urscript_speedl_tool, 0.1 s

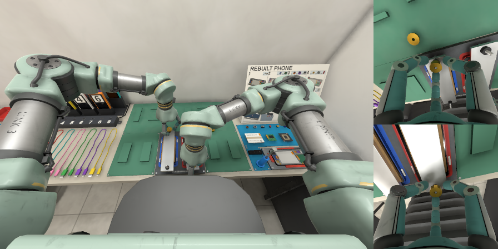R 24 479 210, 0 100 0, 75 0 -66, 34, tips 0 -25 146, 22 13 146, -22 12 146. L -87 478 396, 0 100 0, 96 0 27, 34, tips 0 25 147, 22 -12 146, -22 -12 147. Base. Head 0 48. Camera 528, 0 75 67, 100 0 0

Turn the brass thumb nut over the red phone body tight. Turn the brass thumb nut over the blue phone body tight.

speedl(in_tool([-0.003, -0.002, -0.005, -0.01, 0.00, -1.95]), a=5) # right
rq_move(193) # right
set_thumb([0.000, 0.000, 0.000]) # right
set_index([0.000, 0.000, 0.000]) # right
set_middle([0.000, 0.000, 0.000]) # right
speedl(in_tool([0.000, 0.000, 0.000, -0.01, 0.03, -2.00]), a=5) # left
rq_move(193) # left
set_thumb([0.000, 0.000, 0.000]) # left
set_index([0.000, 0.000, 0.000]) # left
set_middle([0.000, 0.000, 0.000]) # left
set_base([0.000, 0.000, 0.00])
set_head([0.00, 0.00])
